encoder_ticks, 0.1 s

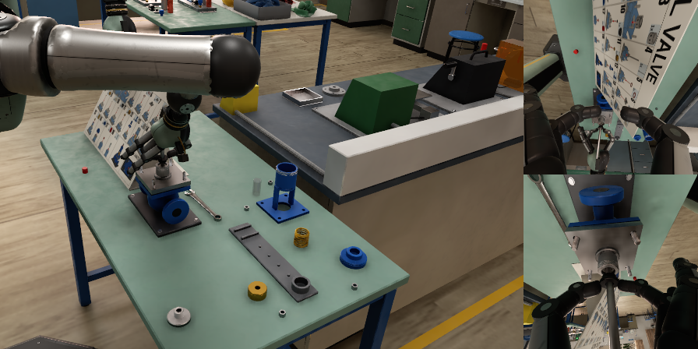R joints 92 35 -112 115 -43 1 -12, 434 -5 167, -4 48 -88, -100 -1 4, 20, tips 0 -22 129, 23 91 138, 0 17 131, -23 91 139. L joints 130 64 -128 116 -70 24 -38, 463 301 302, 0 -25 -97, 100 0 0, 24, tips 0 22 129, 23 -102 130, 0 -20 131, -23 -102 130. Torso joints 783. Base. Camera -8 -1040 778, 51 70 -50, 83 -56 7
3097,2445,778,3361,1556,2062,1907,20,0,-22,129,23,91,138,0,17,131,-23,91,139,3525,2771,591,3366,1256,2319,1612,24,0,22,129,23,-102,130,0,-20,131,-23,-102,130,783,0,0,2048

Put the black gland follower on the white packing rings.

3094,2447,776,3364,1559,2055,1904,6,0,-19,128,23,91,138,0,13,129,-23,91,139,3526,2771,591,3366,1256,2319,1612,24,0,22,129,23,-104,129,0,-20,130,-23,-104,129,783,0,0,2048
